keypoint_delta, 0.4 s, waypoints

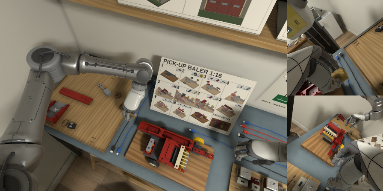R 384 704 155, -1 100 0, -91 -1 41, 40, tips 14 23 134, 25 79 135, 6 79 135, -11 79 131. L -76 726 377, -1 100 1, 43 -1 90, 23, tips 15 -31 134, 26 -70 135, 7 -70 135, -11 -47 60. Base. Camera 852, -2 84 54, 100 2 0

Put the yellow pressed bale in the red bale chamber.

R500500500505500498497500501t500500499i500500499m500501500r500500500 L582483446494501486506500513t501472490i498514495m499515493r500501500 B500500500
